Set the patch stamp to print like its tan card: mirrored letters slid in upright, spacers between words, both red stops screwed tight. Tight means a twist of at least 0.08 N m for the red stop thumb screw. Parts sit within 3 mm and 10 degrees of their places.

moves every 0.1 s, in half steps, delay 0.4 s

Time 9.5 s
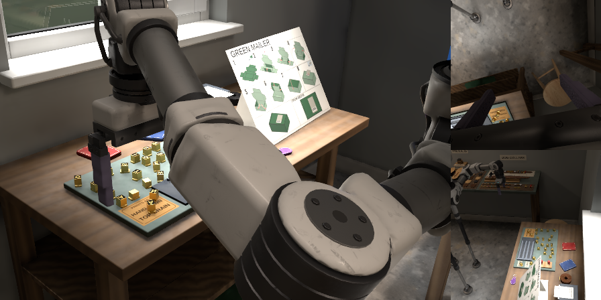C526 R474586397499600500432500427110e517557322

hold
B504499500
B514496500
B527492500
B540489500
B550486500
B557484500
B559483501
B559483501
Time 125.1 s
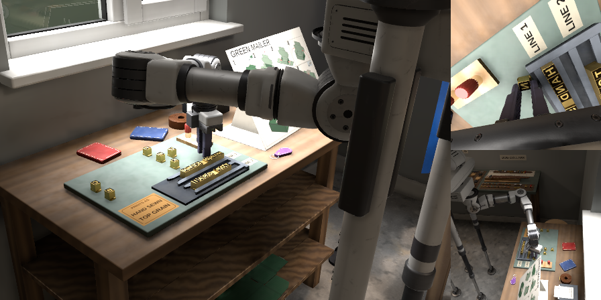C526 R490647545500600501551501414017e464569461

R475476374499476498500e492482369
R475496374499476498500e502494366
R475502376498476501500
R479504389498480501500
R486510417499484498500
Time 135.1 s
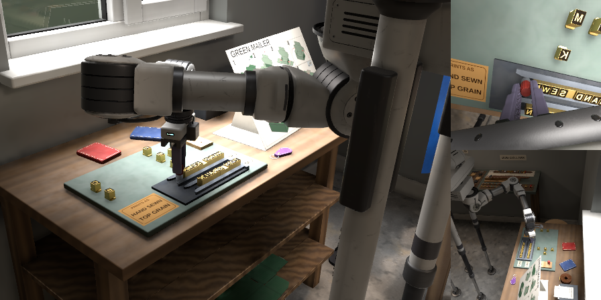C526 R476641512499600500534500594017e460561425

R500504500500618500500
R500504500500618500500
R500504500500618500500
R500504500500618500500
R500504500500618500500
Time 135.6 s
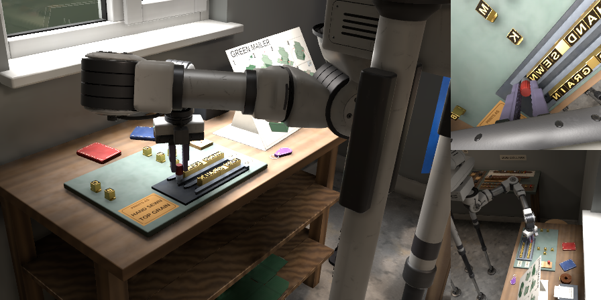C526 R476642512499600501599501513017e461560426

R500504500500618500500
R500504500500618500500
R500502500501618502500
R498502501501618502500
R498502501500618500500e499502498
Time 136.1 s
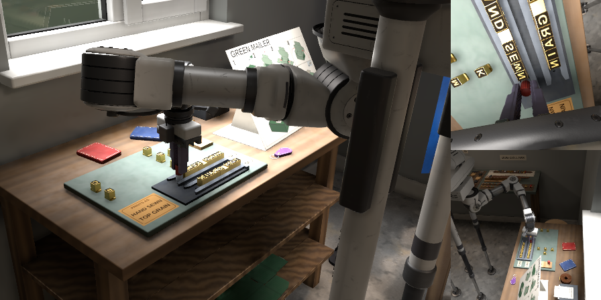C526 R476642512500600501558501419017e461558426

R498502501500618500500
R498502501500618500500
R498502501501618502500
R501498502501618502500
R501494502500610500500
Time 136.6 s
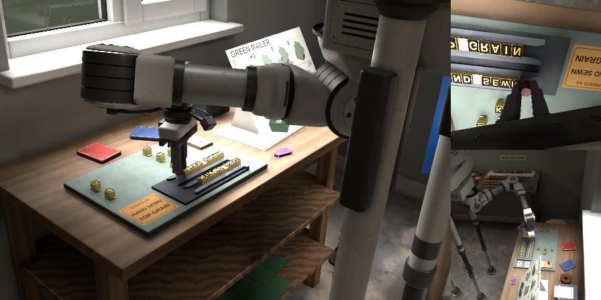C526 R476642512500600501455500411017e461557426

R501494502500568500500
R501494502500524500500
R501494502500504500500
hold
R501494502500500500510
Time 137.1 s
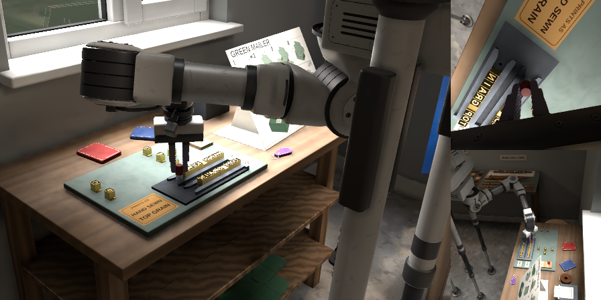C526 R476642512500600500400500492017e461556426

R501494502500500500506
hold
hold
R500498500500490500500
R499500498500450500500
R499500498500408500500e500508500
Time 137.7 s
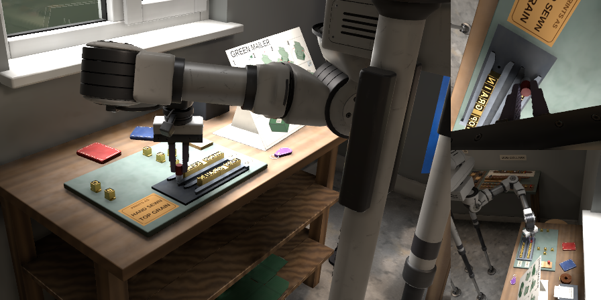C526 R476641512500600501400500497023e461556427

R500502500500388500500
R500502500500384500500
R500502500500384500500
R500500500500384500500
R500500500500382500500
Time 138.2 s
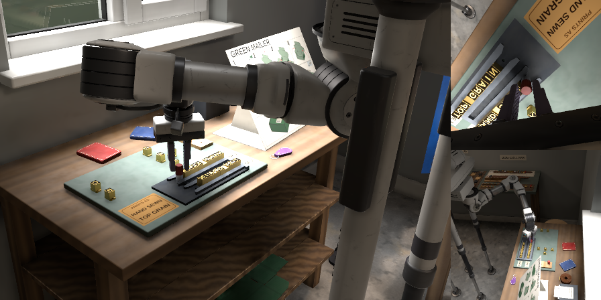C526 R476641512499600501407500463023e461556426

R500500500500382500500
R500502500500384500500
R500502500500384500500e499510496
R500500500502384499500
R500500500502384499500
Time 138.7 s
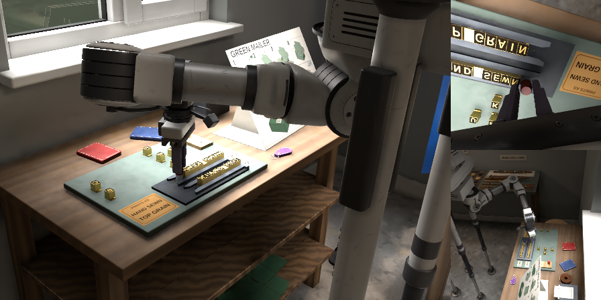C526 R476641512499600500489500401023e461556426

R500500500500382500500
R500500500500382500500
R500500500500384500500
R499500498500384500500
R500502500500384500500
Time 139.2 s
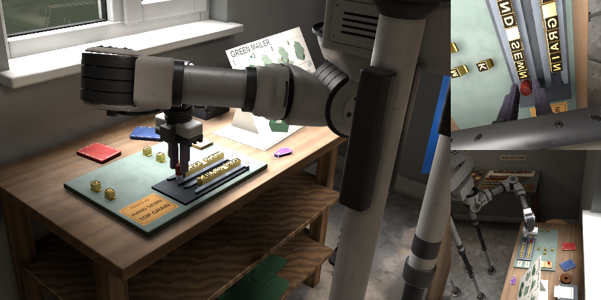C526 R476641512499600501588501453023e461558426

R500502500500384500500e499512498
R500500500500382500500
R500500500500382500500
R500500500500384500500
R500500500500384500500
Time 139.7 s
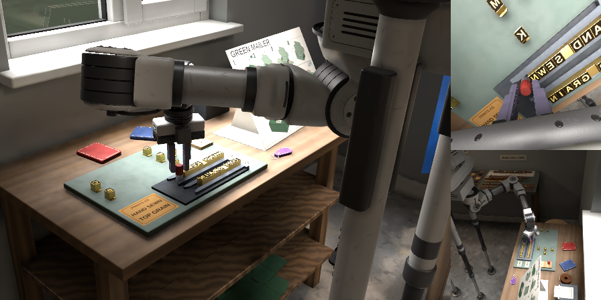C526 R476641512499600500588501547023e461558426

R500500500500384500500
R500500500500384500500
R500502500500382500500
R500502500500390500500e499508498
R500500500500432500500
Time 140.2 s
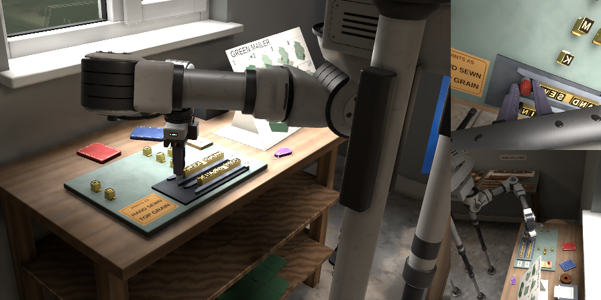C526 R476641512500600500489500599023e460560425

R500500500500476500500
R500500500500496500500
hold
R500500500500500500477
hold
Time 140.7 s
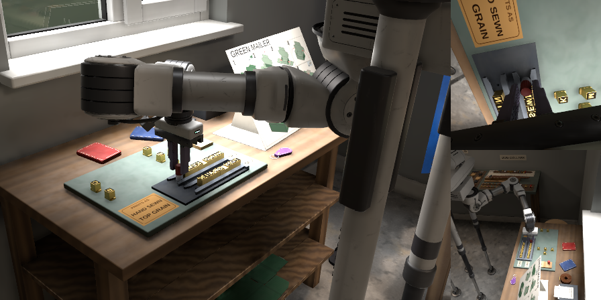C526 R476642512500600501419499559023e460561425

hold
hold
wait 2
R500500500500508500500
R500500500500548500500
R500500500500592500500
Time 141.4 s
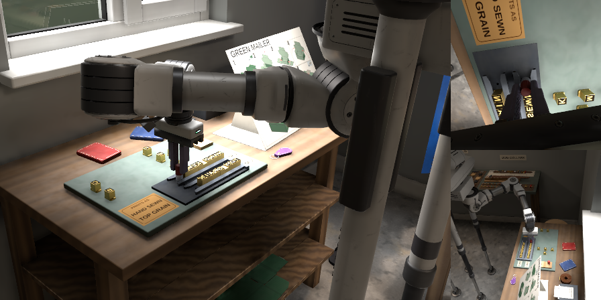C526 R476642512500600501418499557017e460561425

R500500500500612500500
R500500500500616500500
R500500500501618502500
R500500500501618502500
R500500500500616500500e500502500
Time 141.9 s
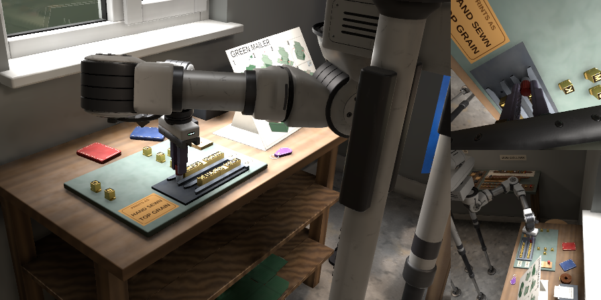C526 R476642512500600501452499587017e460560425

R500500500500616500500
R500500500500616500500
R500500500500618500500
R500500500500618500500
R500500500500616500500
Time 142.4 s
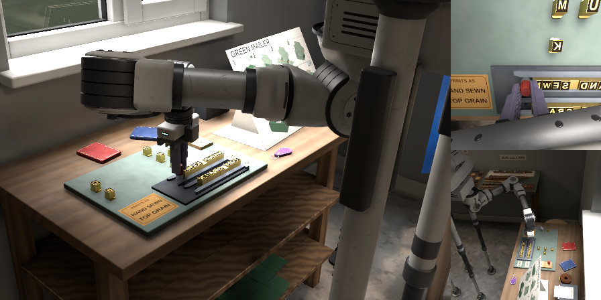C526 R476642512499600501554500584017e460559426

R500500500500616500500
R500500500500618500500
R500500500500618500500
R500500500500616500500
R500500500500616500500
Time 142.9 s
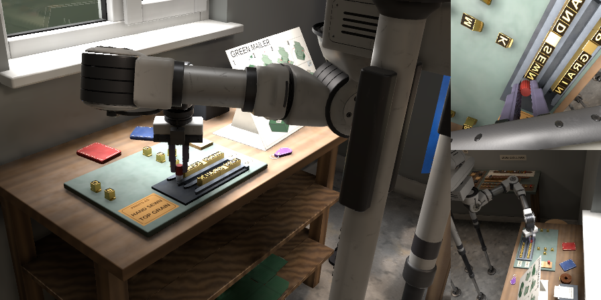C526 R476642512499600501600501491017e461558426

R500500500500616500500e500504500
R500500500500618500500
R500500500500618500500
R500500500500616500500
R500500500500616500500
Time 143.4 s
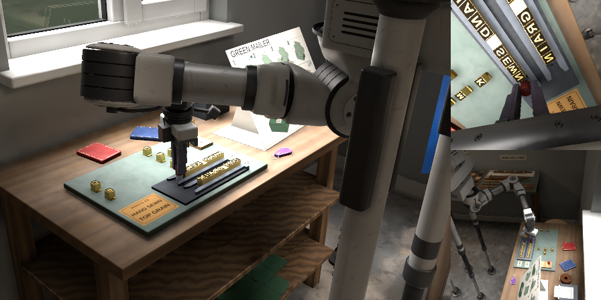C526 R476642512500600500539501408017e461557426

R500500500500618500500
R500500500500618500500
R500500500500616500500
R500500500500608500500
R500500500500570500500
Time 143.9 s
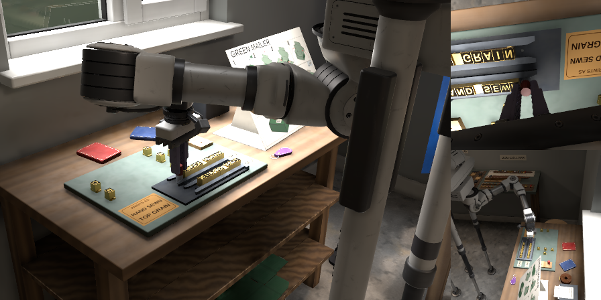C526 R476642512500600500436500423017e461557427

hold
hold
hold
R500500500500500500510
R500500500500500500506
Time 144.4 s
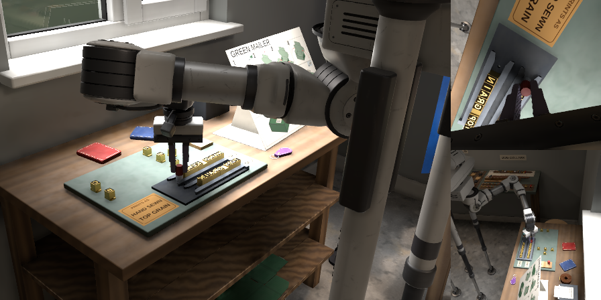C526 R476642512499600500400499497017e461556427

hold
hold
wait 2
R500500500500474500500
R500500500500428500500
R500500500500396500500e499506498
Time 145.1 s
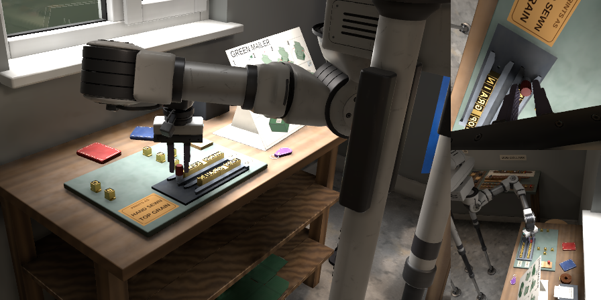C526 R476642512499600500400499497023e461556427

R500500500500386500500
R500500500500382500500
R500500500500382500500
R500500500500384500500
R500500500500384500500e499506498
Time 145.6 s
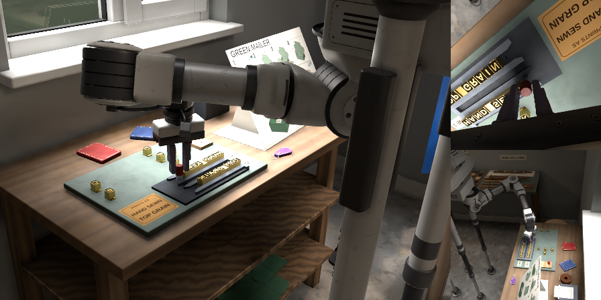C526 R476642512499600500417500445023e461556427

R500500500500382500500
R500500500500382500500
R500500500500384500500
R500500500500384500500
R500500500500384500500e499508498
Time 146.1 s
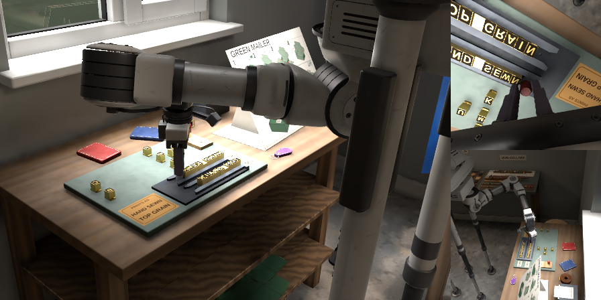C526 R476642512499600500521500402023e461557426

R500500500500384500500
R500500500500382500500
R500500500501382502500
R500500500501384502500
R500500500500384500500
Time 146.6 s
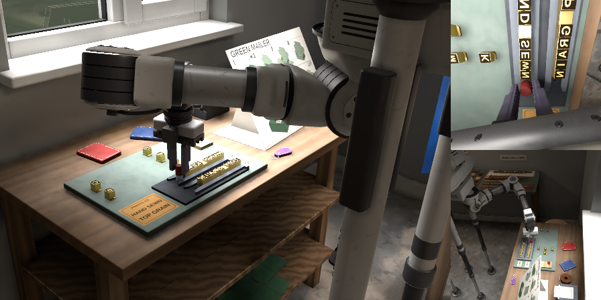C526 R476642512500600500596500473023e461558426

R500500500500382500500e499508498
R500500500500382500500
R500500500502384499500
R500500500500384500500
R500500500500384500500
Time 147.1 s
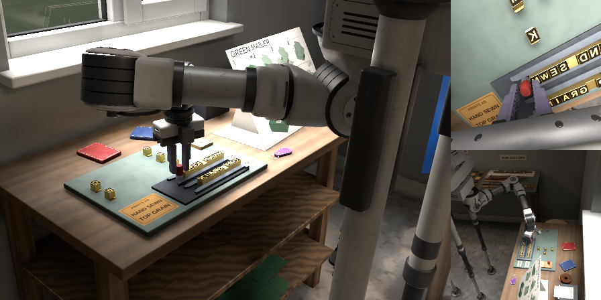C526 R476642512499600500569500573023e460559426

R500500500500384500500e500510500
R500500500500382500500
R500500500500382500500
R500500500500410500500
R500500500500456500500
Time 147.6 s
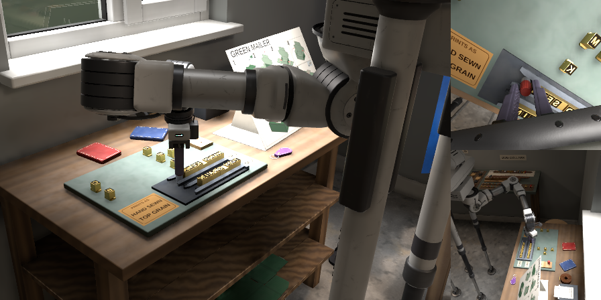C526 R476642512499600501468499595023e460560425

hold
hold
R500500500500500500477
hold
hold
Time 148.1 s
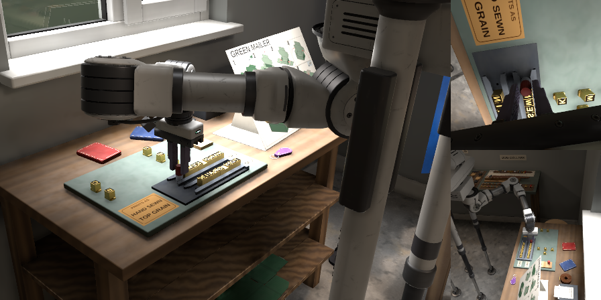C526 R476642512499600501418499558023e460561425

hold
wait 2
R500500500500508500500
R500500500500548500500
R500500500500592500500
R500500500500612500500
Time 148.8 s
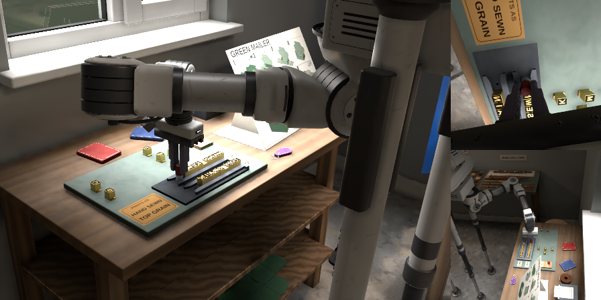C526 R476642512499600501418499557017e460561425

R500500500500616500500
R500500500500618500500
R500500500500618500500
R500500500500616500500
R500500500500616500500
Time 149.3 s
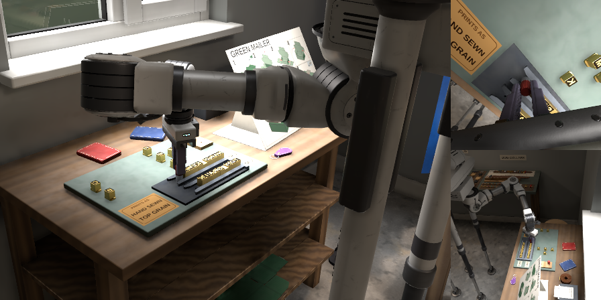C526 R476642512499600501471499596017e460560425

R500500500500616500500
R500500500500618500500e500502500
R500500500500618500500
R500500500500616500500
R500500500500616500500
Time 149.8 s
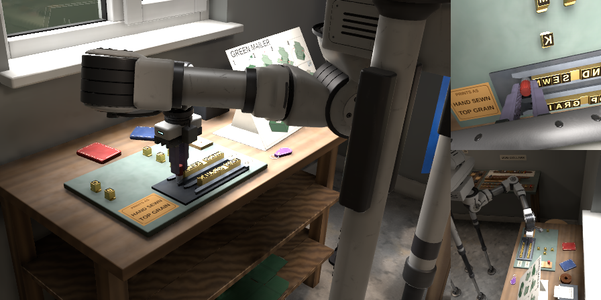C526 R476642512500600500578500562017e461558426

R500500500500618500500
R500500500500618500500
R500500500500616500500
R500500500500616500500
R500500500500618500500
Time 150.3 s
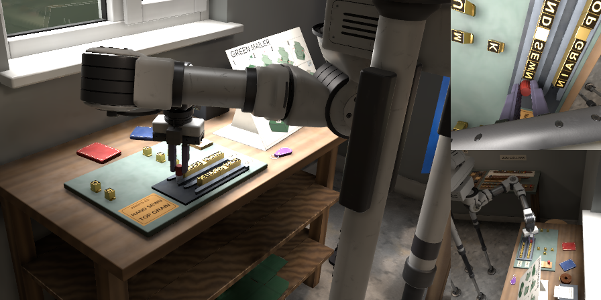C526 R476642512500600500595501470017e461558426

R500500500500618500500
R500500500500616500500
R500500500500616500500
R500500500500616500500
R500500500500618500500
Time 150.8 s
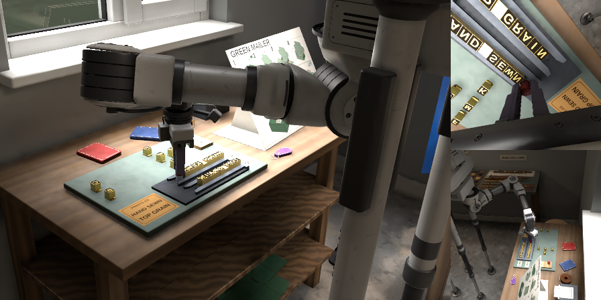C526 R476642512499600500517500402017e461557426

R500500500500618500500
R500500500500616500500
R500500500500608500500
R500500500500570500500
hold
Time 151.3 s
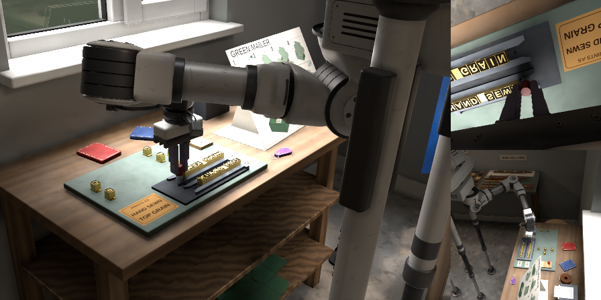C526 R476642512499600500421500439017e461556427

R500500500500504500500
hold
R500500500500500500510
R500500500500500500506
hold
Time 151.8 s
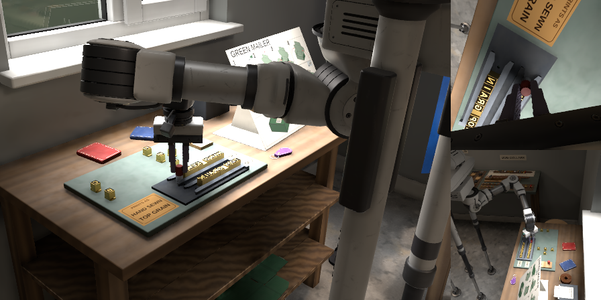C526 R476642512499600501400499497017e461556427

hold
R500500500500492500500
R500500500500454500500e499510496
R500500500500412500500
R500500500500392500500
R500500500500388500500
R500500500500388500500
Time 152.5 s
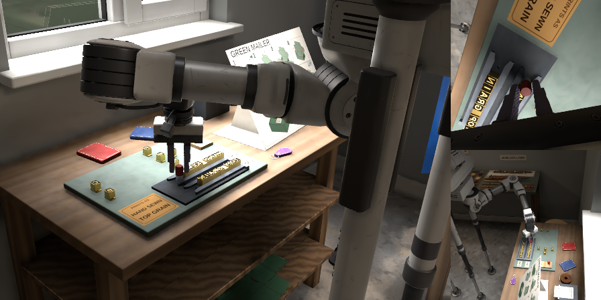C526 R476642512499600501400499495023e461556427

R500500500500388500500
R500500500502390499500
R500500500502390499500
R500500500500388500500
R500500500500388500500e499506498
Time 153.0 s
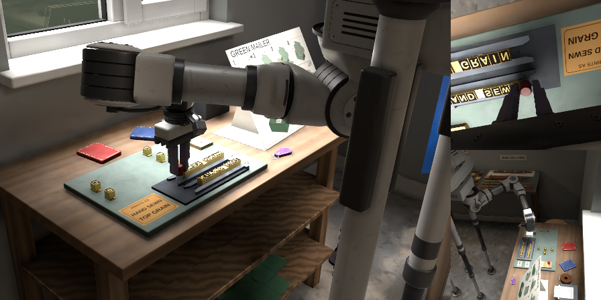C526 R476642512499600500454500411023e461557427

R500500500500388500500
R500500500500388500500
R500500500500388500500
R500500500500396500500
R500500500500434500500
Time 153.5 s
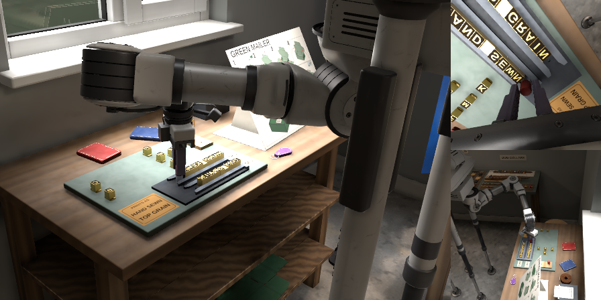C526 R476642512499600501543501410023e461557426

hold
hold
hold
R500500500500500500477
hold
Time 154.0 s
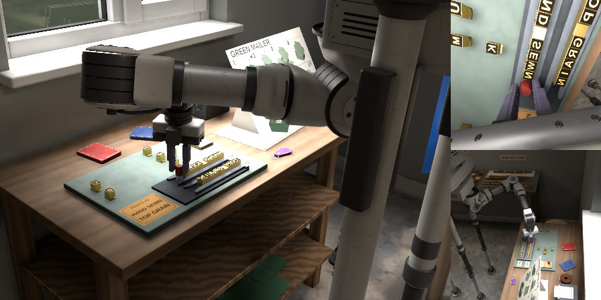C526 R476642512499600500598501478023e461558426

hold
hold
R500500500
hold
R500500500500524500500
R500500500500566500500
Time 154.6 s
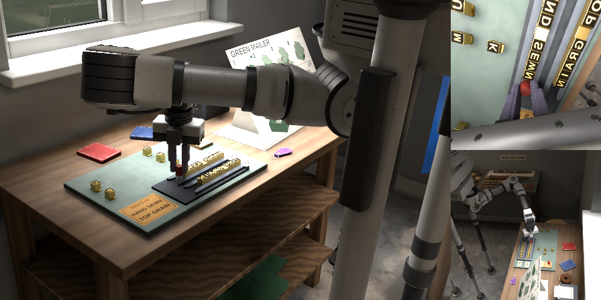C526 R476642512499600500598501479017e461558426

R500500500500596500500
R500500500500606500500
R500500500500608500500e500504500
R500500500500608500500
R500500500500608500500
R500500500500608500500
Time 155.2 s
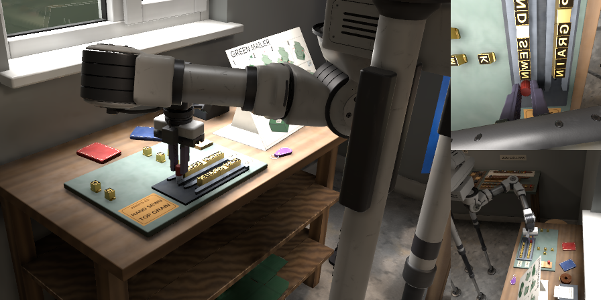C526 R476642512499600500581501442017e461557427

R500500500500608500500
R500500500500608500500
R500500500500608500500
R500500500500608500500
R500500500500610500500
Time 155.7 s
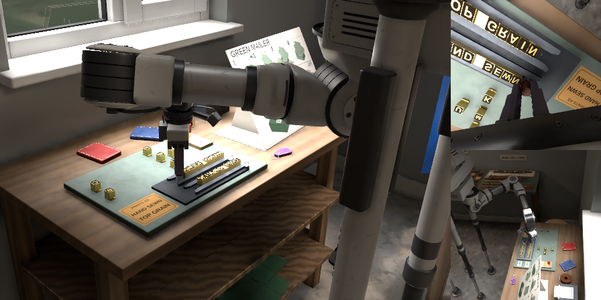C526 R476642512499600501494501400017e461557426

R500500500500610500500
R500500500500584500500
R500500500501542502500
R500500500501514502500
hold
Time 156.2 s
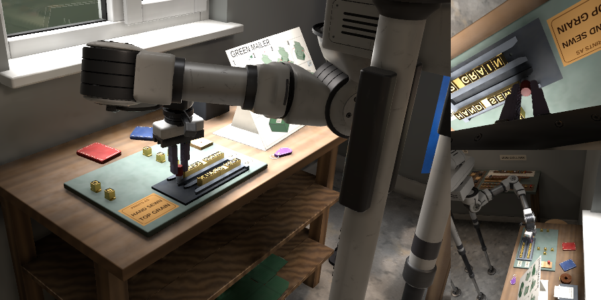C526 R476642512500600501409500459018e461556427

hold
R500500500500500500511
hold
hold
hold
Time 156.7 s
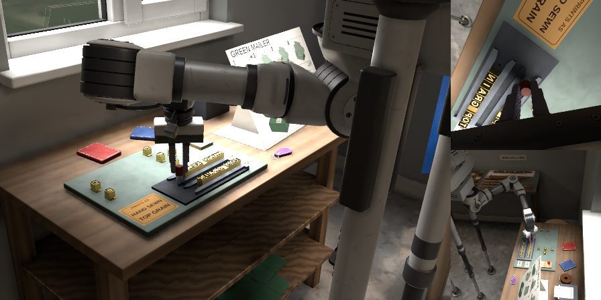C526 R476642512499600501401499487017e461556427

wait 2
R500488500
R500466500
R499460504500494500500
R502478512499482498500
R500496529500456500500
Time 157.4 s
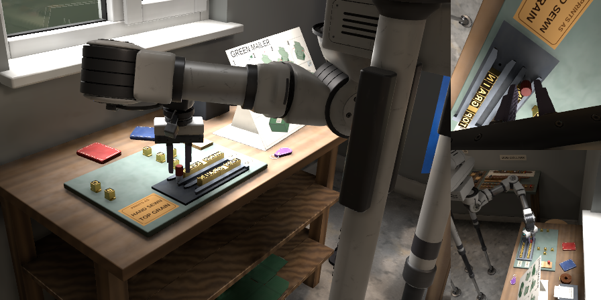C526 R476642512499600501401499487028e461555426

R500502548500426500500
R501500560500406500500
R502500564500400500500e499512561
R503500566500400500500
R501500566500400500500
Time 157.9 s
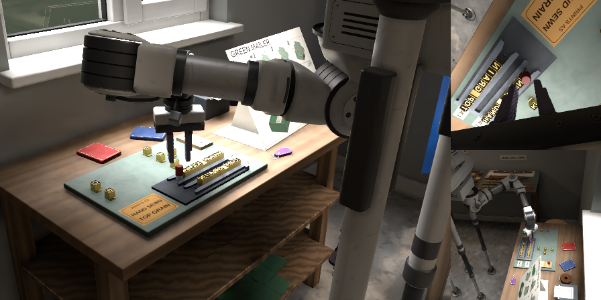C526 R476636515499600501404499471028e461553429

R501500565500400500500
R502500564500400500500
R501500565502400501500
R501500565502398501500
R502500564500398500500
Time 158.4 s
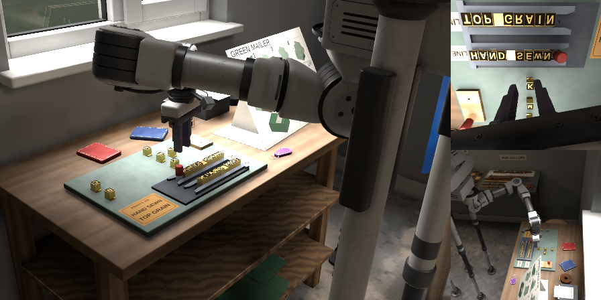C526 R477636532499600500463500407028e461555446

R503500566500400500500
R501500565501400502500
R501500565501400502500
R501500565502400501500
R503500566502400499500
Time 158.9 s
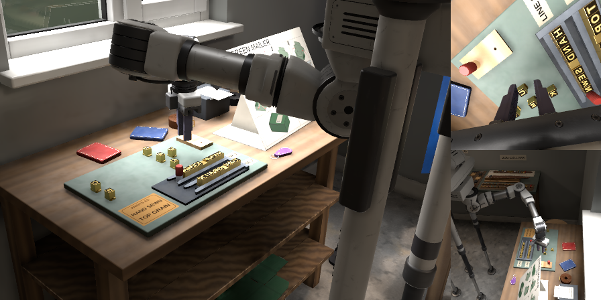C526 R477636551500600500561500421028e466556466

R502498556502412499500
R500494542501434502500
R499492525501460502500
R499496511500482500500
R501500502
